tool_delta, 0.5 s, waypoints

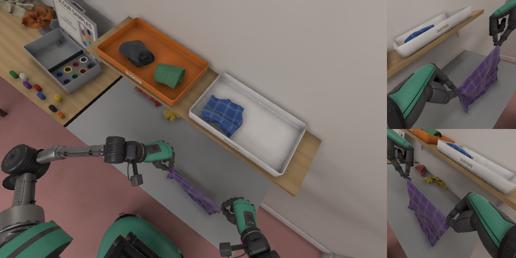R 186 720 36, -28 94 18, 17 -13 98, 0, tips 15 41 125, 17 51 125, 6 45 63, -10 43 56, -22 42 51. L -5 723 168, 25 94 -21, -86 12 -50, 0, tips 16 -39 125, 17 -52 126, 6 -45 63, -10 -43 56, -22 -42 51. Base. Camera 978, 10 91 40, 99 -11 0

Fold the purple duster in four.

R474527529490500497500t504529487i506471484m500500500r500500500l500500500 L475472530510500504500t503469485i506531484m500501501r500500500l500500500 B500500500
